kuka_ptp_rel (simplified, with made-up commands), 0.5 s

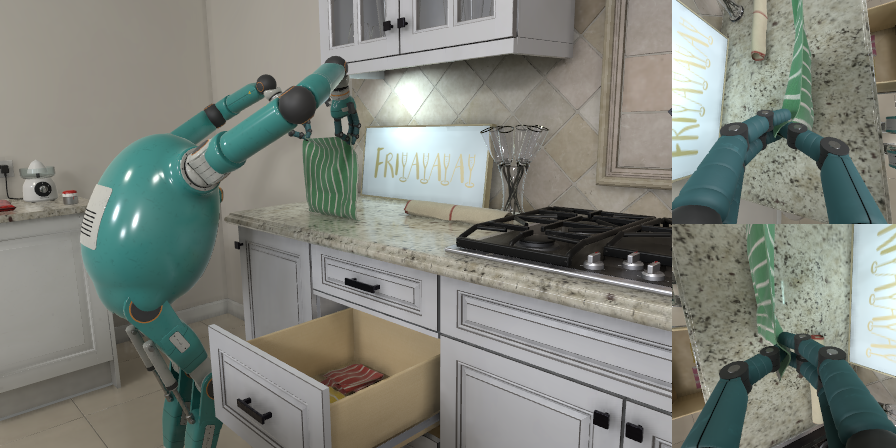R joints 148 93 -96 99 -64 83 -146, 508 -294 1179, 36 23 -90, 93 2 38, 0, tips 0 -2 145, 12 2 147, -12 3 146. L joints 130 53 -65 96 -77 72 -107, 506 -50 1187, 34 -50 -80, -92 -1 -38, 0, tips 0 0 143, 12 -1 145, -12 -8 145. Torso joints 421. Base. Camera -569 -1666 1242, 58 79 -19, 80 -60 -3

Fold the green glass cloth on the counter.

R: PTP_REL {A1 -1.15, A2 5.98, A3 0.26, A4 10.10, A5 -1.76, A6 -2.30, A7 3.50}
L: PTP_REL {A1 -1.37, A2 2.10, A3 -0.95, A4 9.31, A5 -2.31, A6 -2.81, A7 6.36}
